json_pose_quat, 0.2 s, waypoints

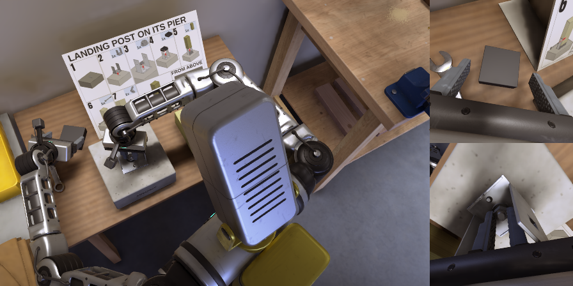R 443 28 868, 0 -1 -100, 74 67 -1, 18. L 636 132 829, 44 -55 -71, -78 -62 0, 89. Base. Camera -3 219 1914, 26 -35 -90, -69 -72 7
{"right": {"position": [0.443, 0.028, 0.868], "rotation": [0.000, 0.404, 0.915, -0.005], "gripper": 0.018}, "left": {"position": [0.636, 0.132, 0.829], "rotation": [0.166, 0.833, -0.401, 0.343], "gripper": 0.089}, "base": [0.000, 0.000, 0.000]}

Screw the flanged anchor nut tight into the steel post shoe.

{"right": {"position": [0.442, 0.030, 0.868], "rotation": [-0.001, 0.606, 0.795, -0.005], "gripper": 0.015}}
